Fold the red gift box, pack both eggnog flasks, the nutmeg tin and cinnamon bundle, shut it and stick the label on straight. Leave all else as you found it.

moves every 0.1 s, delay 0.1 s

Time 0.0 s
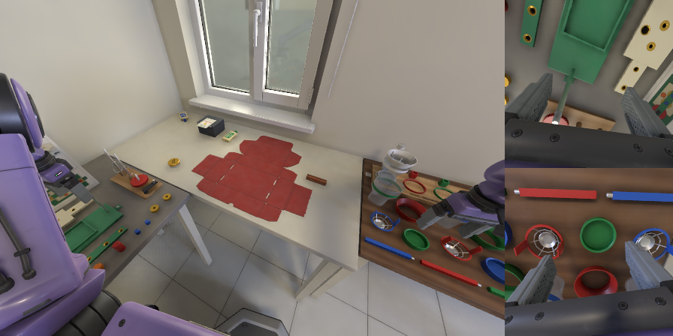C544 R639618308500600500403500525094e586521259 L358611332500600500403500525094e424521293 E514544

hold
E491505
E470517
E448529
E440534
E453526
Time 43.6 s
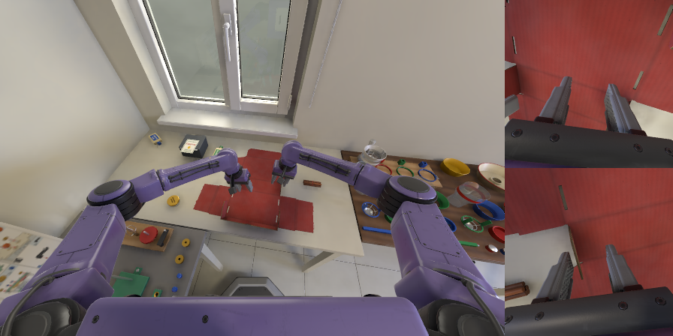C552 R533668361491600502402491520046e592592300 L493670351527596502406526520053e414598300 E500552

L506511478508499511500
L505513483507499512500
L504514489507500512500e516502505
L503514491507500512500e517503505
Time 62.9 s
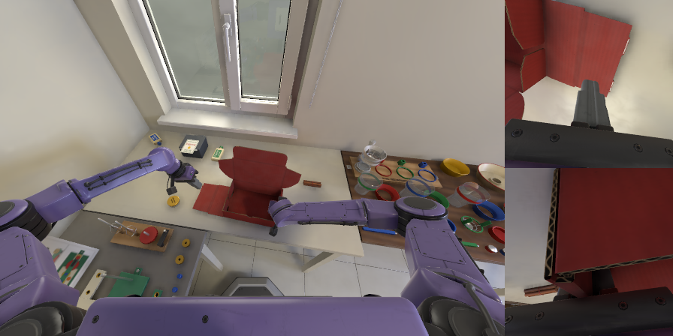C552 R531677335509584554402497521013e603601289 L440660350534594507408532520000e381583278 E500552

R502500499502500509500 L472534505
R501500500502500509500 L491535502
R502500500 L502526500
R501500500501500504500 L504515499
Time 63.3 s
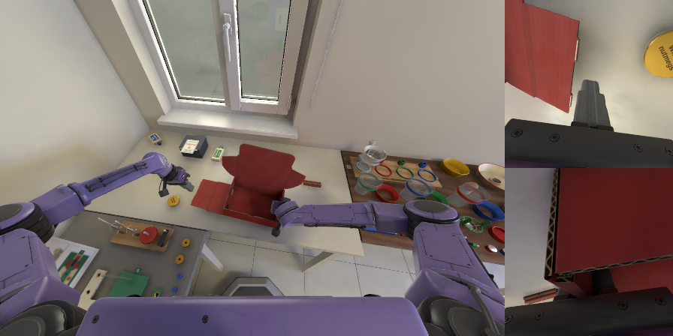C552 R532677335500583556403487521013e607600287 L431671352533594506407531520000e381586277 E500552

hold
hold
hold
hold
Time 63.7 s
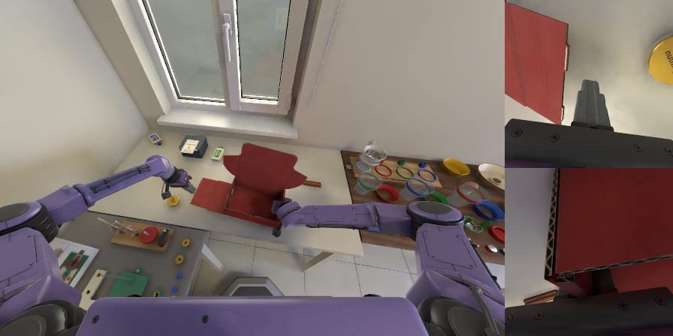C552 R532677335499583556403485521013e608600286 L431673352533594507407531520000e382587278 E500552

R500499500 L509500498e501502501
R500499500500500500500 L516499497e502503502
R499499500499500496500 L520498496
R498500500498500492500 L517497496
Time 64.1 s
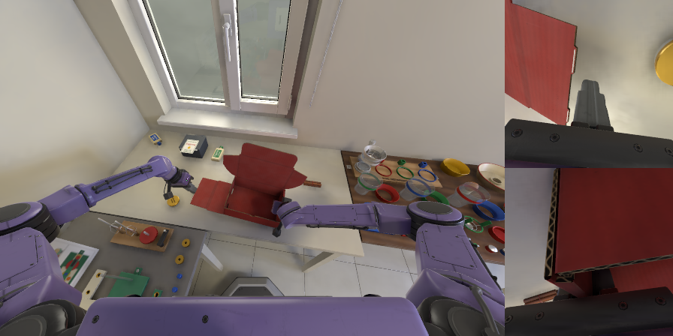C552 R532677335499583556403485521013e608600286 L434673351533594507407531520000e382587278 E500552

R497500500498500489500 L512496498501500498500
R497500501498500488500 L510493499501500495500
R496499501498500492500 L512485498502499491500
R498499500499500496500 L515476498502498487510
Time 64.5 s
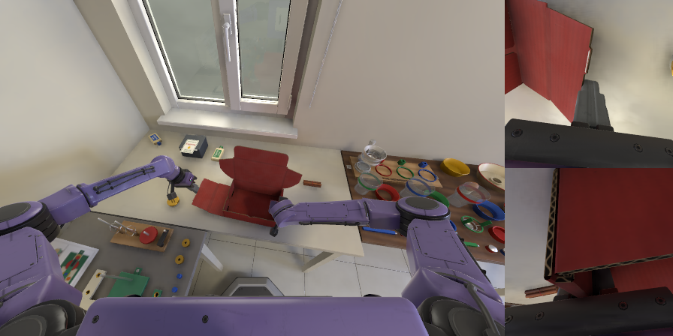C552 R531677335510584554402498521013e604601289 L438671351535593508408533520000e382587279 E500552

L518470498503497485507
L520470499505497485520
L523475500508496488500
L525480500510494491535
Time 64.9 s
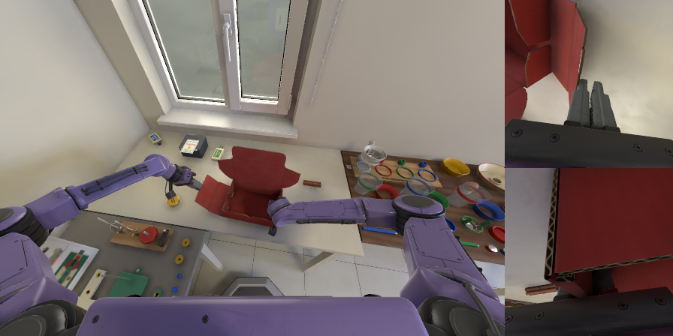C552 R531677335511584553402500521013e602601291 L443662350548587513413546519020e379586275 E500552

R499500500 L528487500512493494500e493501488
L530492499512492495520
L534497499513492496500
L537500498513492497508
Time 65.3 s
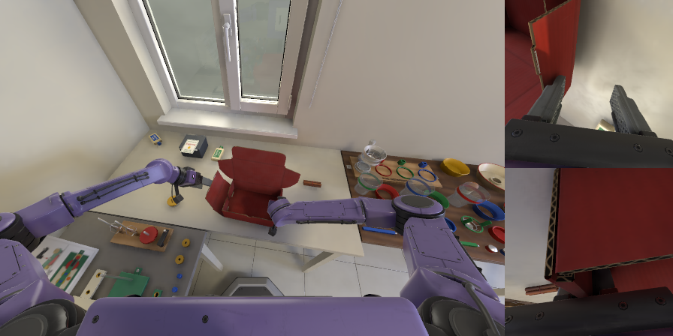C552 R531677335512584553402500521013e602601291 L452658350553580527415549518062e377586271 E500552

L539502497512493497500
L540502496511494497500
L535503495e508513508
L530504495
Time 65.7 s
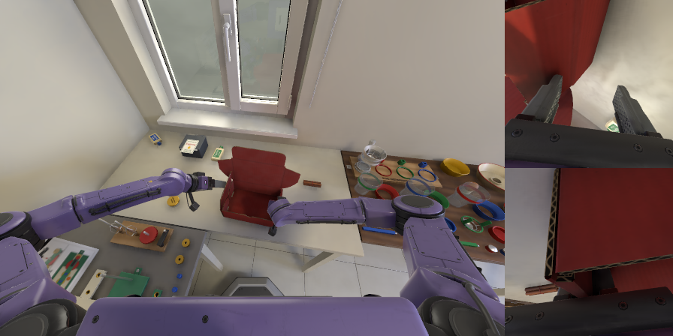C552 R531677335511584553402500521013e602601291 L465658349553574542415550518070e378587273 E500552

L526506495
L525509494501500501500
L524511494502500506500
L520513495503501512496
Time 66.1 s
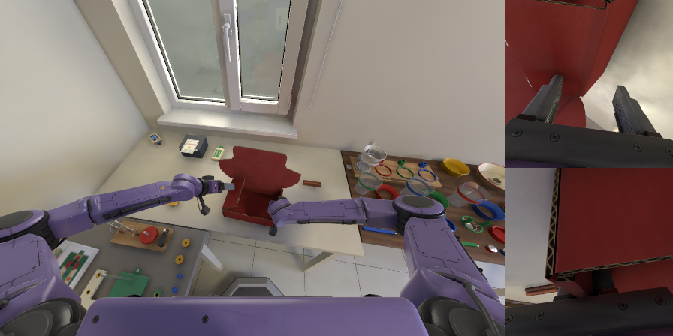C552 R531677335511584553402500521013e602601290 L473661348552573544415549518069e381591276 E500552

L515516497504501518500
L509519499504500521490
L504517500504500520500
L500514501504499518493
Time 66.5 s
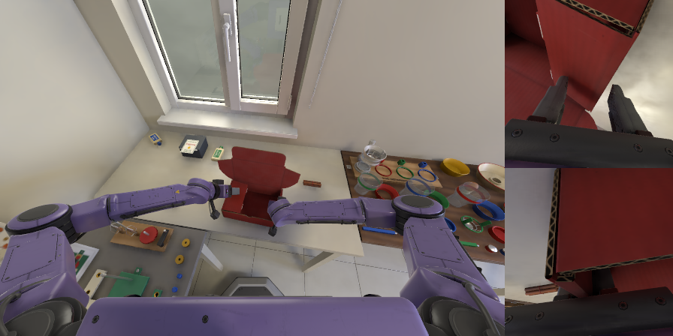C552 R531677335511584553402500521013e602601291 L478666347539580547408533521055e386595281 E500552

L498512501504500516500
L497512501504500515497
L496512501503500515500
L496511501503500515497
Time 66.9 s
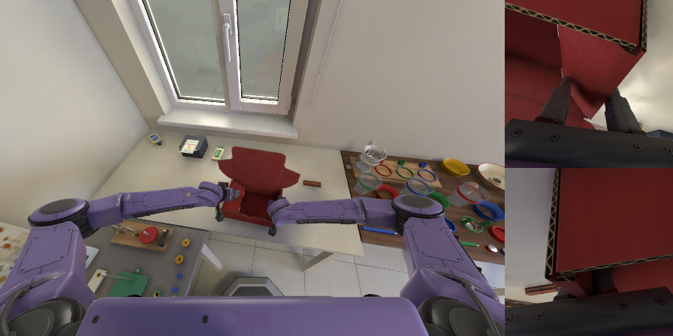C552 R531677336511584553402500521013e602601291 L478669347524583551404515522046e392597286 E500552

L495511501503500516500e516508510
L495511501503500516500
L496514500503500515500
L497515500502500513495
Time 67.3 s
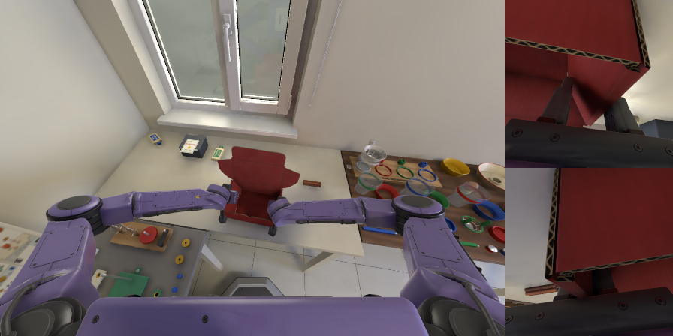C552 R531677335511584553402500521013e602601291 L477672347510584554402498522043e396599289 E500552

L496512501502500510500
L496506501501500506490
L495503501
L495501501
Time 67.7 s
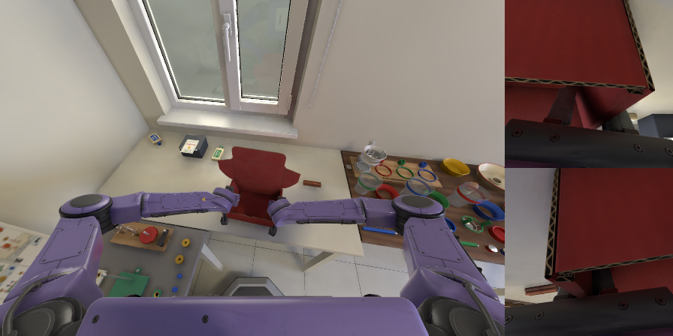C552 R531677336511584553402500521013e602601291 L476675347503583556403489522035e400600291 E500552

hold
L496501501500499502493
hold
L497501501500499502490
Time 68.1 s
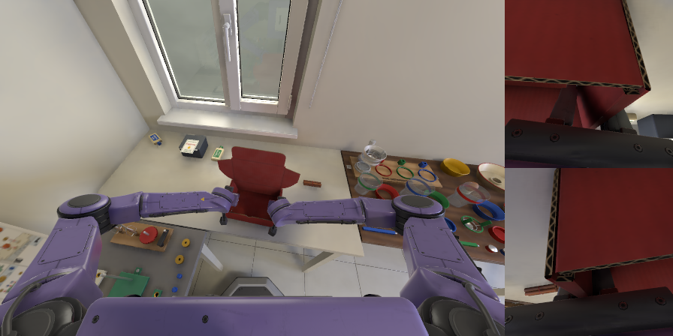C552 R531677335511584553402500521013e602601291 L476675347503583555403489522032e400600291 E500552

L498501501500500502490
L498502500500500503490
L498502500500500503490
L498502500500499503490
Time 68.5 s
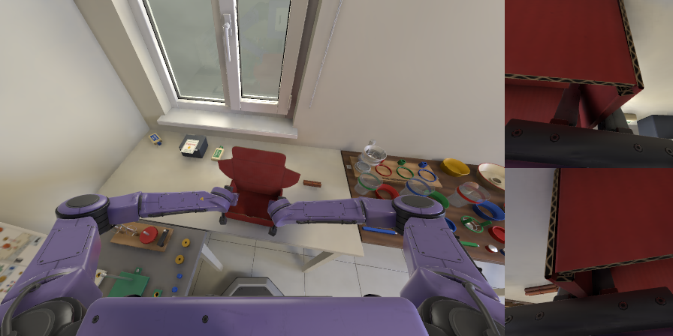C552 R531677336511584553402500521013e602601291 L476675347504583555403490522026e399600291 E500552

L499502500500499503490
L499502500500499504490
L500502500500500504490
L500502500499500500490
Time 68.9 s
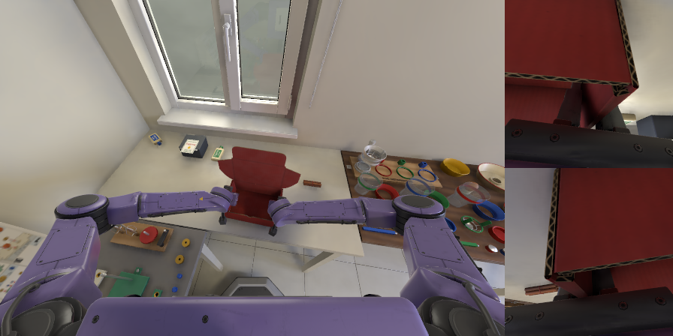C552 R531677336511584553402500521013e602601291 L475675348504583555403491522022e399600291 E500552

L500501500498500494490
L500501500497499491490
L501501500498499493492
L500501500499500497493
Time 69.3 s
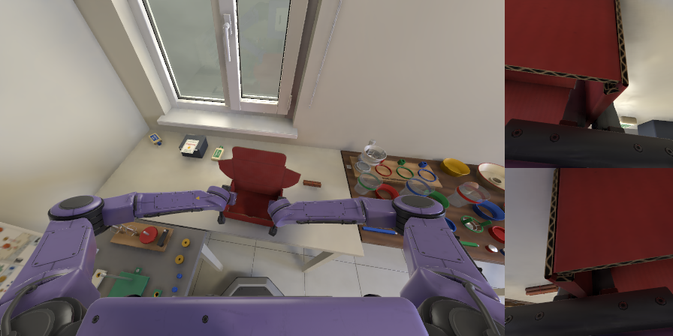C552 R531677336511584553402500521013e602601291 L475675348510584554402498522014e397599289 E500552

L500501500500500499493
L500501500500500500493
hold
L500502500500500500507
L500505500
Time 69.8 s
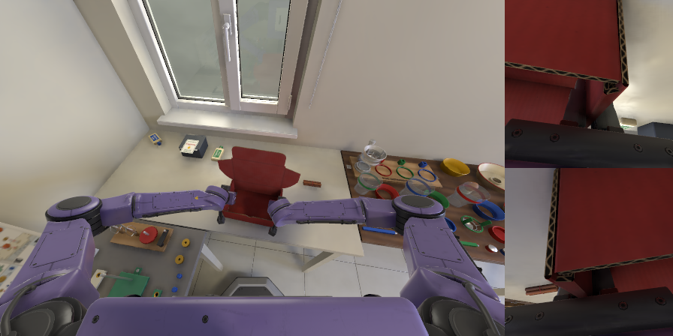C552 R531677335511584553402500521013e602601291 L475675348511584553402499521013e396599289 E500552

L500509500
L500512500
L500515499
L500514499499500500507
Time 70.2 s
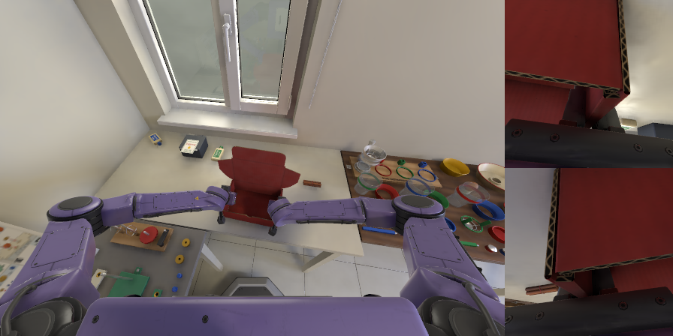C552 R531677336512584553402500521013e602601291 L475676348511584554402499521014e396599289 E500552

hold
hold
hold
R499499501500500500519 L500502501501500500518e499505497
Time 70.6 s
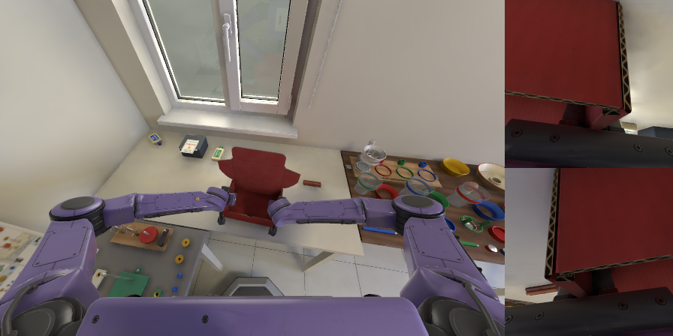C552 R531677336511584553402500521013e602601291 L475677348511584553402500521014e397600289 E500552

R499496501499500500500 L500496501500500500500
R500481500493500501500e507491499 L499479501494500501500
R502463499486500503500e512479500 L498462501487500503500
R505447497480498504500e516469500 L495446500481499504500
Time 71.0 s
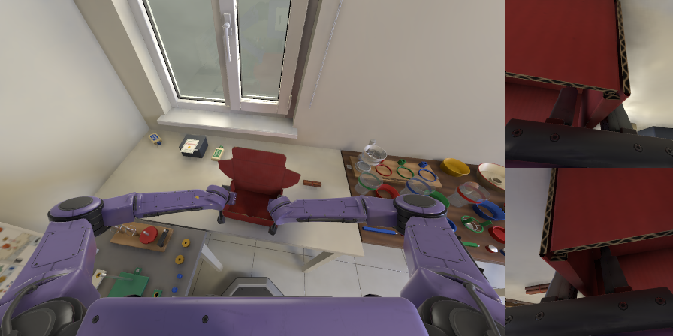C552 R531674335511586550402500521032e602600291 L475675347511586550402500521032e397600289 E500552

R508442494478496504500e518464499 L490442498479498504500
R518445492480491502500e524467491 L474447500484495503500
R527452489483485501500e530471481 L457456502490492502500
R536460486488481499500e535475472 L442466506497489502500
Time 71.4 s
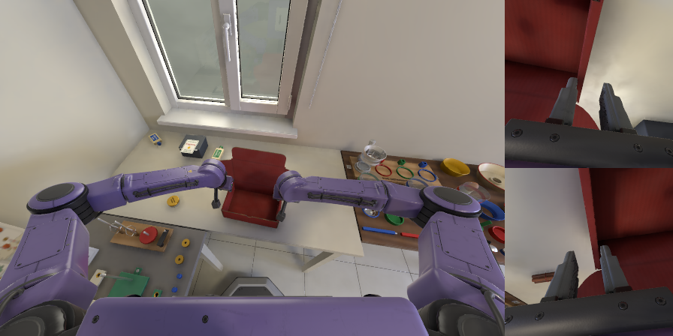C552 R535656334506595530401501516032e608590290 L470657347506595532402500518032e395589292 E500552

R541466484491478498500e535480466 L436473510501487501500
R543471486493477498500 L436482519504486501500
R543476491493476498500 L438488529505485501500
R540485503493476498500 L441494539505485501500e490496489
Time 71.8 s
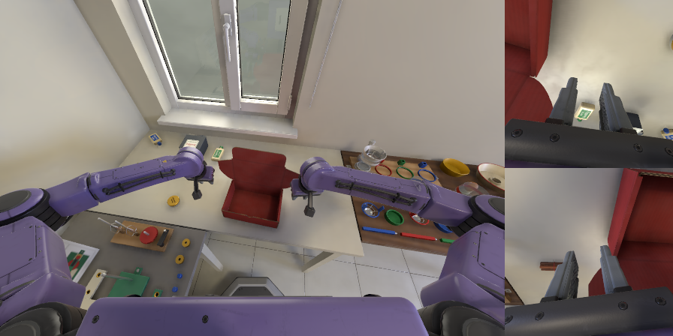C552 R547645329501598521400503492032e619583280 L450649352500594533400499504032e386583284 E500552

R537494515493476497523 L443498545505485501540e496501495
R534504528493477497500 L445500548505485501540e501503501
R532510536494477497500 L445501548505486501540e503503503
R530514541494477498500 L446500549505486501540e507502508
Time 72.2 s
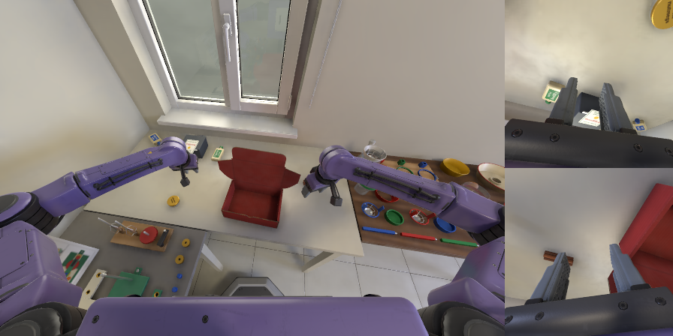C552 R559643334499599514406504465055e624580273 L432648366493592537401498487032e383582281 E500552

R530515543494476498500 L446499549505486501540e509501510
R529514544494476498500 L447500548505486501511e513504514
R529514544494476498500 L447500548505486501500
R529515544494476498500 L447500548505486501500
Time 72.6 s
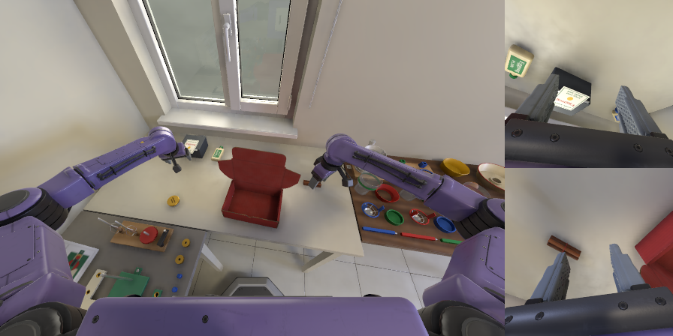C552 R569648348498600506419502442055e621583278 L414648381486590540404498472078e386583284 E500552

R528515541495478498500e478512523 L447500548506486501500
R520510530497484498500e483509517 L446499548506486501500
R512506516 L449499546505486501500
L463499532504490501500
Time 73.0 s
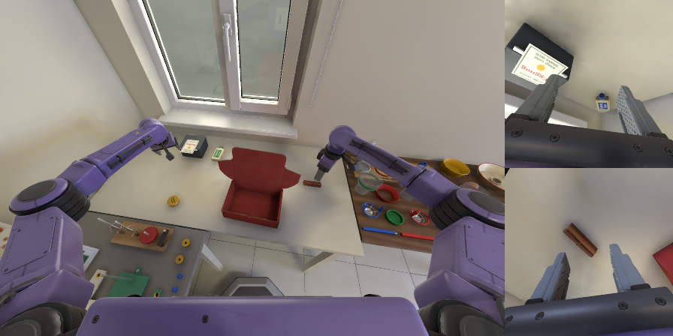C552 R577652360499600499434499425055e614586285 L397648397479588542410499457078e393584291 E500552

hold
L494499506
R500499499500500500500
hold
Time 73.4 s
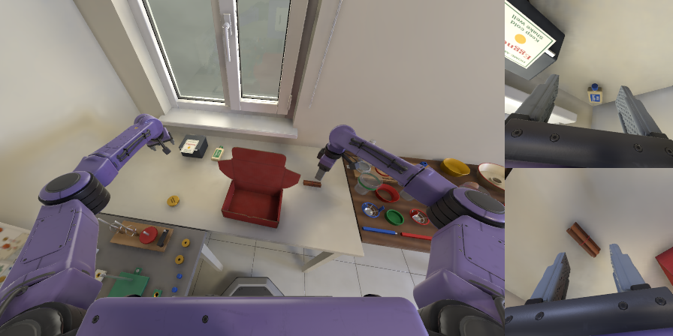C552 R578652361500600500435500424055e614586286 L390648403476587543413500451078e401585297 E500552

hold
hold
hold
hold
hold
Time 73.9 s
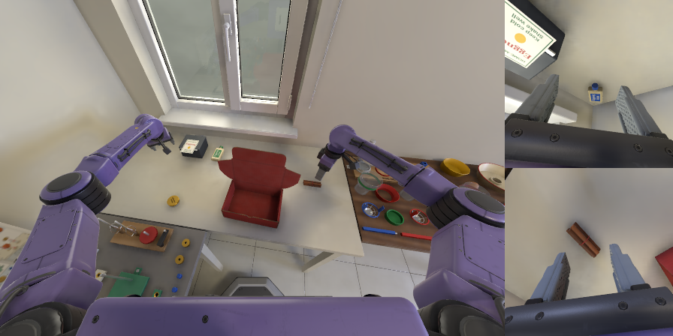C552 R578652361500600500435500424055e614586286 L390648403475587543413500451078e402585297 E500552

hold
R499500501 L499500498 B500500499
R498500500 L497500496 B501500497
R497500499500499500500 L495499493500499500500 B503500494
R495500497 L494499491 B505500490
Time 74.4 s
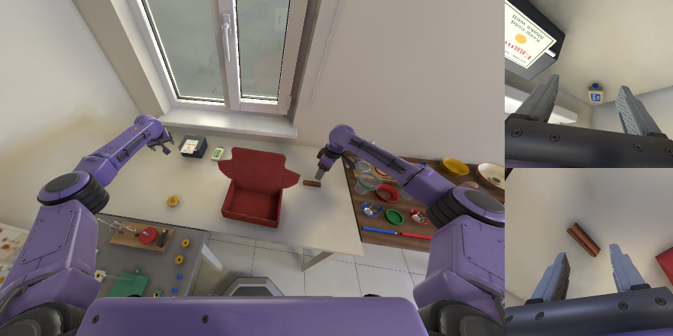C552 R577652361500600500435500424055e613586286 L389648403475587543413500451078e401585296 E500552

R494500496500498500500 L492500488500498500500 B507500486
R492500495500498500500 L489501484 B508500483
R488500495500498500500 L485501479500498500500 B509500481
R484500496500497500500 L480500474500497500500e473500478 B510500480
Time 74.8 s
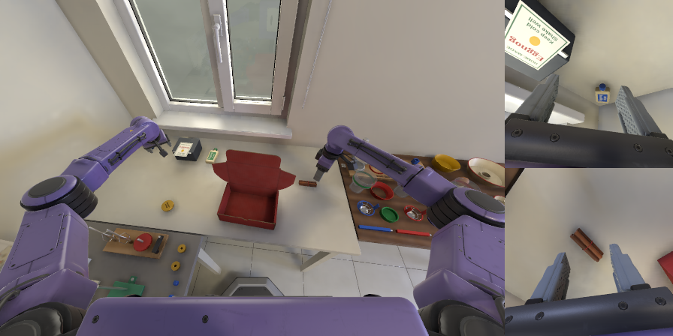C552 R575652360500600500437500422055e613586286 L386648399475587543414500449078e396584292 E500552

R480499496500496500500 L475500470500496500500 B511500478
R477499497500495500500 L472500467500495500500 B512500477
R476500497500495500500e493503506 L470500465499495500500 B512500476
R475500497500495500500e492504507 L470500463499495500500 B512500476
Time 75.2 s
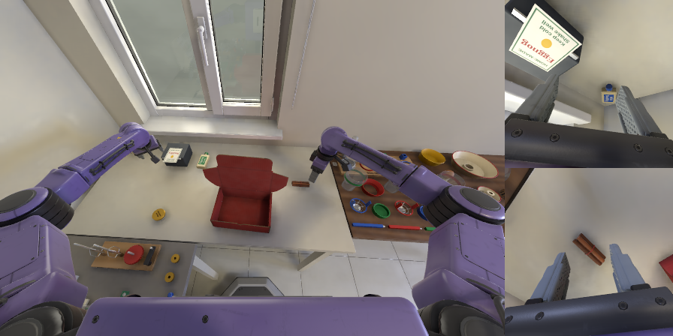C552 R569652359500600500440500420055e612586288 L379648389473586542416500445078e387584284 E500552

R474500497500495500500 L469500461499495500500 B511500476
R473500497500495500500 L469500460500495500500 B511500477
R473500497500495500500 L469500461500494500500 B510500479
R473500498500494500500 L470500462500494500500 B509500481
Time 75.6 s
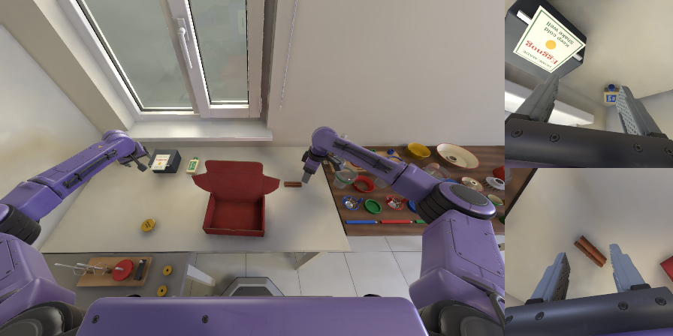C552 R560652358500600500445500417055e609586290 L368648377470586540419500441078e378582273 E500552

R474500499500495500500 L472500465500494500500 B508500483
R476499500500495500500e488503508 L475500467500495500500 B507500486
R479499500500496500500 L478500471500496500500 B506500489
R482500501500496500500 L481500476500497499500 B504500493
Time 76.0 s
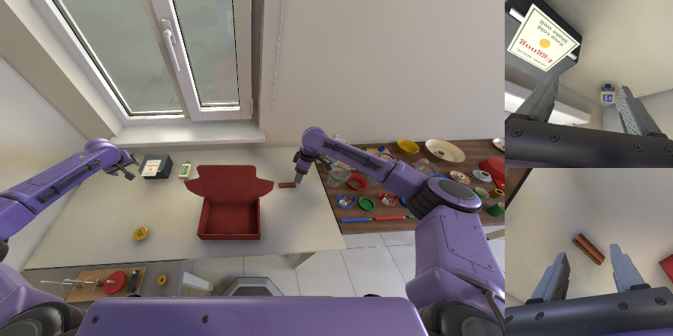C552 R552652357500600500450500413055e605586293 L359648365467586538423500436078e372580263 E500552

R485500501500497500500 L484500480499497499500 B502500496
R487500503500497500500 L486500484499497500500
R488499503 L488499486500497500500 B501500500
R490500501500498500500 L490499488 B502500500
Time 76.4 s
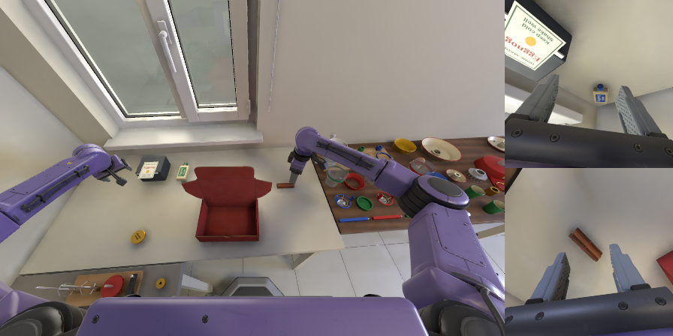C552 R547652358500600499453500412055e602587295 L354648359467587537426500433078e370579258 E500552

R494500500 L493500491 B503500499
R496501497 L496500492 B504500498
R498500496 L498500493 B505500497
R498500494 L499500491500499500500 B506500497
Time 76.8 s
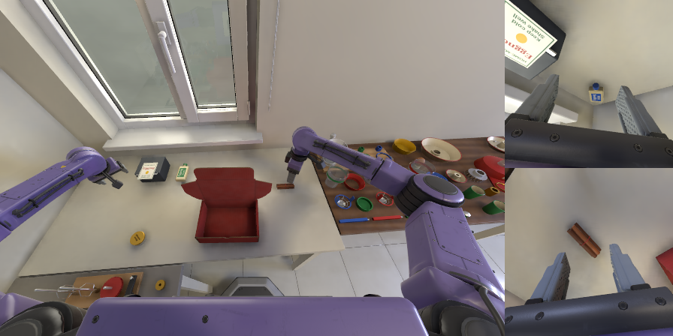C552 R545652358500600499454500411055e601587296 L352648356466587537426500432078e369578254 E500552

R498500493500499501500 L498500490 B506500496
R497500492 L497500488 B507500496
R497500491500499500500 L496500486 B508500495
R496500490500499500500 L496499485500499500500 B509500495
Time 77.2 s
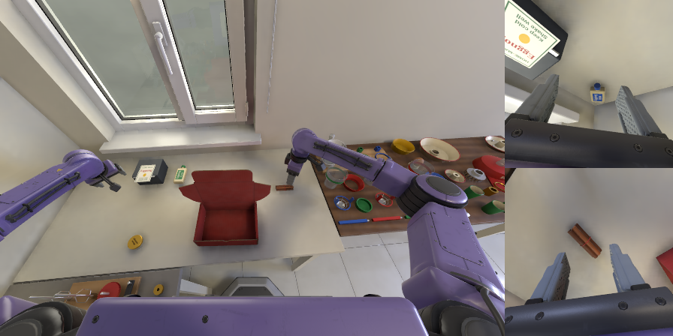C552 R544652356500600499455499411055e602587295 L351648352466587537427500432078e368578251 E500552

R495500490e503504497 L496500484 B510500495
R495500490500499500500e503504497 L495500482 B510500495
R494500489500499500500 L495500481499499500500 B511500494
R494499489500498500500 L494500480 B511500494
